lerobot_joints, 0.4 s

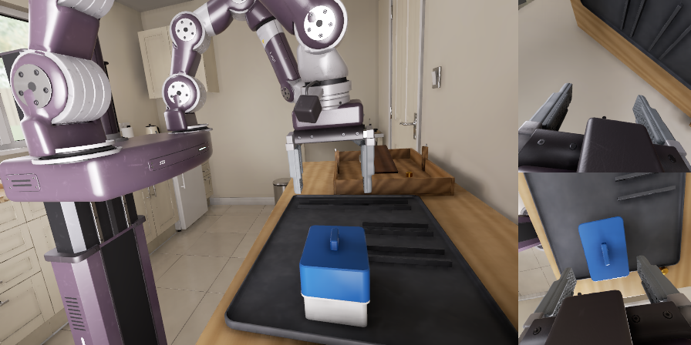R joints -6 19 33 87 11 39 -91, 465 -120 205, 1 12 -99, 100 -3 1, 94. L joints 13 15 36 109 120 47 63, 524 147 261, 70 -50 -51, 13 80 -59, 94. Torso joints 828. Base. Camera 477 -554 330, -28 94 -22, 96 26 -10
{"right_j1.pos": -5.9, "right_j2.pos": 19.4, "right_j3.pos": 33.3, "right_j4.pos": 86.8, "right_j5.pos": 11.0, "right_j6.pos": 39.5, "right_j7.pos": -90.6, "right_grip.pos": 100, "left_j1.pos": 12.6, "left_j2.pos": 15.1, "left_j3.pos": 36.2, "left_j4.pos": 108.6, "left_j5.pos": 120.0, "left_j6.pos": 47.5, "left_j7.pos": 63.5, "left_grip.pos": 100, "t1.pos": 828.4, "forward.pos": 0.0, "left.pos": 0.0, "turn_left.pos": 0.0}

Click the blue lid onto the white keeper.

{"done": true}
